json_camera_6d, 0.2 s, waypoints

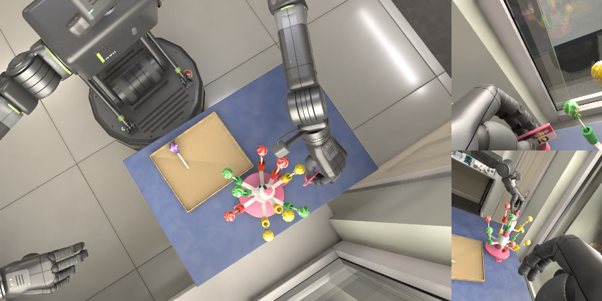R -332 216 817, 39 -10 92, 90 -18 -40, 34, tips 15 22 125, 23 71 126, 6 71 126, -10 40 66, -21 39 59. L 214 61 919, -8 38 92, -74 -64 20, 0, tips 15 -39 124, 24 -53 125, 6 -54 125, -10 -42 56, -22 -41 51. Camera 1899, -1 -16 -99
{"right": {"position": [-0.332, 0.216, 0.817], "rotation": [-0.208, -0.978, -0.014, 0.898, -0.185, -0.400], "gripper": 0.034, "thumb": [0.015, 0.022, 0.125], "index": [0.023, 0.071, 0.126], "middle": [0.006, 0.071, 0.126], "ring": [-0.010, 0.040, 0.066], "little": [-0.021, 0.039, 0.059]}, "left": {"position": [0.214, 0.061, 0.919], "rotation": [-0.668, 0.665, -0.334, -0.740, -0.643, 0.198], "gripper": 0.000, "thumb": [0.015, -0.039, 0.124], "index": [0.024, -0.053, 0.125], "middle": [0.006, -0.054, 0.125], "ring": [-0.010, -0.042, 0.056], "little": [-0.022, -0.041, 0.051]}}

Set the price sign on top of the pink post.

{"right": {"position": [-0.332, 0.216, 0.817], "rotation": [-0.208, -0.978, -0.014, 0.898, -0.185, -0.400], "gripper": 0.034, "thumb": [0.015, 0.022, 0.125], "index": [0.024, 0.071, 0.126], "middle": [0.006, 0.072, 0.126], "ring": [-0.010, 0.040, 0.066], "little": [-0.022, 0.040, 0.059]}, "left": {"position": [0.117, 0.073, 0.809], "rotation": [-0.765, 0.561, -0.316, -0.625, -0.765, 0.156], "gripper": 0.000, "thumb": [0.017, -0.054, 0.118], "index": [0.022, -0.046, 0.123], "middle": [0.005, -0.048, 0.122], "ring": [-0.010, -0.042, 0.056], "little": [-0.021, -0.041, 0.051]}}
